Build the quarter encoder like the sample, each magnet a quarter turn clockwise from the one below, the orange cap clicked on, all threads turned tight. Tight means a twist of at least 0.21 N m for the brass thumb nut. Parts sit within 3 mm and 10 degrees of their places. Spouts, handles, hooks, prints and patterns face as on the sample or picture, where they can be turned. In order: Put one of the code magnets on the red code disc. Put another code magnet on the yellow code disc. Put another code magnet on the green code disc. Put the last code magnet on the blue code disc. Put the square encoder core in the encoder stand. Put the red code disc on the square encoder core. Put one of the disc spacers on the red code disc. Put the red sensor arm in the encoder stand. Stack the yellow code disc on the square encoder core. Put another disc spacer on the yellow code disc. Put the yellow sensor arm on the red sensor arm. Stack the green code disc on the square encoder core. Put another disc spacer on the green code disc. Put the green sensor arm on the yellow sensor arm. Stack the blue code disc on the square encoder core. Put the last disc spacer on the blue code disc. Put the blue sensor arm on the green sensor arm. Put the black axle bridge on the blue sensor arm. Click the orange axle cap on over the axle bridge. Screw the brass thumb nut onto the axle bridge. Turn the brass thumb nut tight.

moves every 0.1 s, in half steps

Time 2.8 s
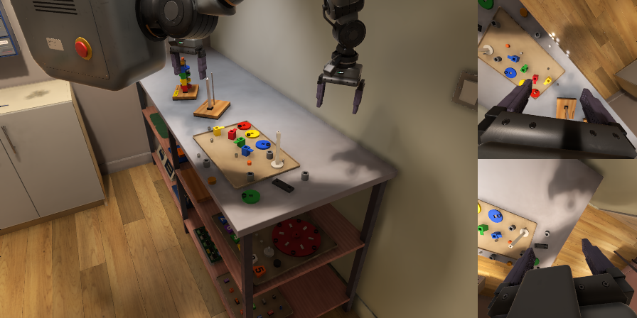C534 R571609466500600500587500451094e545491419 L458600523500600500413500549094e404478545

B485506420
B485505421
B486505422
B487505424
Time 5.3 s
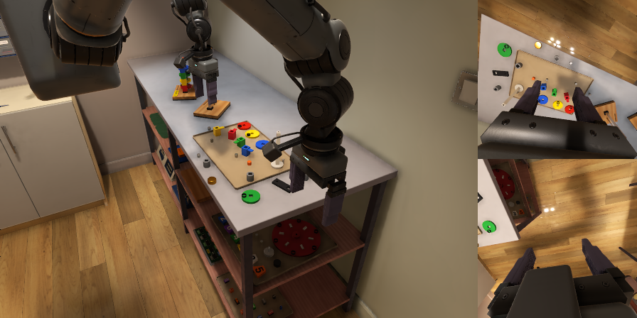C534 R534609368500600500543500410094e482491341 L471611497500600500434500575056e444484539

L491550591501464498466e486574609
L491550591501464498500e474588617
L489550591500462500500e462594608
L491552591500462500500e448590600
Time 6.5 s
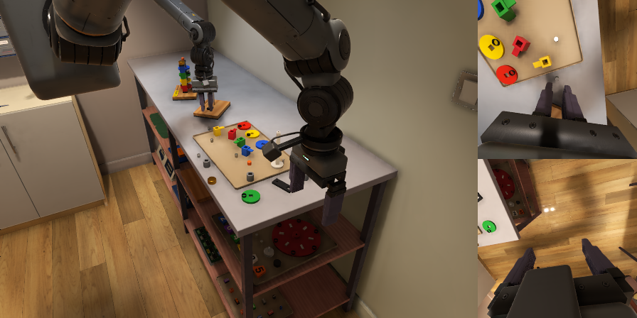C534 R534609368500600500543500410094e482491341 L465648552500600500400500498022e416535586

L498572516501472498500
L499552508501480498500
L501526503500488500500
hold
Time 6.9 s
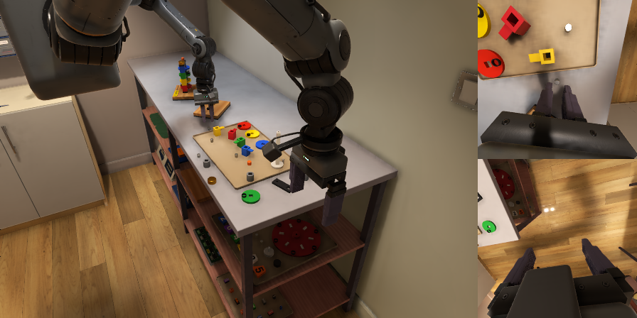C534 R534609368500600500543500410094e483491341 L464660555500600500402500482022e416543585

hold
hold
L501520498
L501538498501502498500
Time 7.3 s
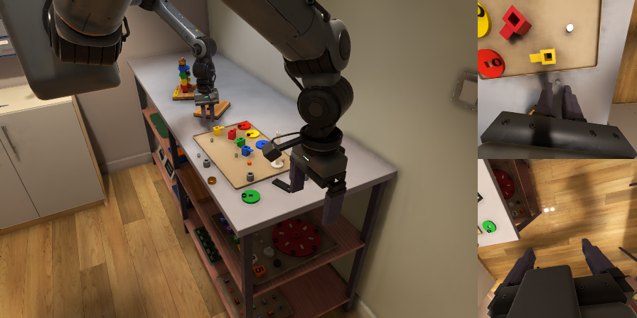C534 R534609368500600500543500410094e482491341 L464662555500600500402500482022e417544585

L499542497
L500532500
L501518498
L500506500
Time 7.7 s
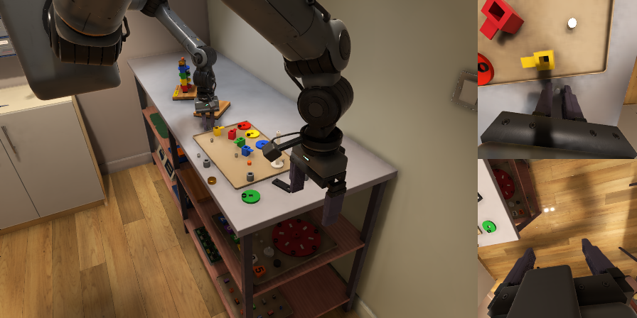C534 R534609368500600500543500410094e482491341 L464669554500600500402500482022e418548583

hold
L500500500500500500478
hold
hold
hold
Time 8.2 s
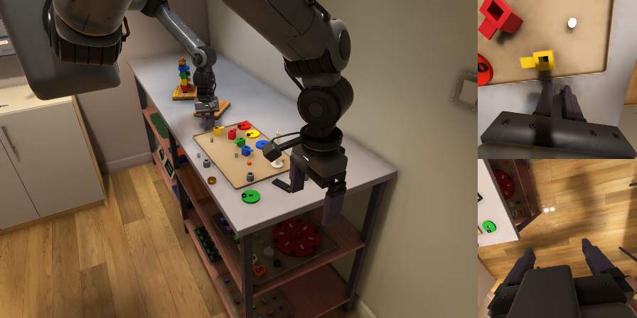C534 R534609368500600500543500410094e482491341 L464669555500600500402501482015e418548583

hold
hold
hold
hold
L504484500
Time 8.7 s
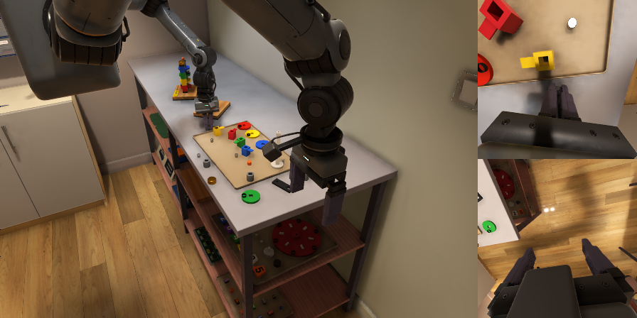C534 R534609368500600500543500410094e482491341 L464669554500600500402500482011e418548583

L513468501500496500500
L540458501500490500500
L567458499500486500500
L584460500500482500500
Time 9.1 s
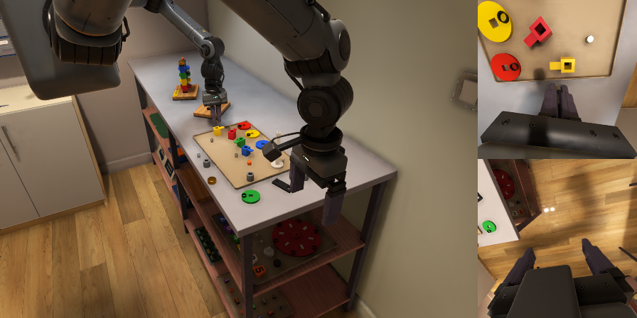C534 R534609368500600500543500410094e482491341 L475660555501600500403501474011e422544582

L588464501500480500500
L588464501502480501500
L582468501502482501500
L560486501501486498500
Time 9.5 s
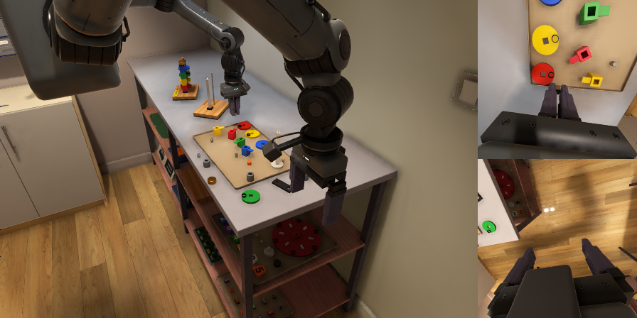C534 R534609368500600500543500410094e483491341 L492653555500600501408500462011e434543574

L534504501501492498500
L513508501
hold
hold
hold
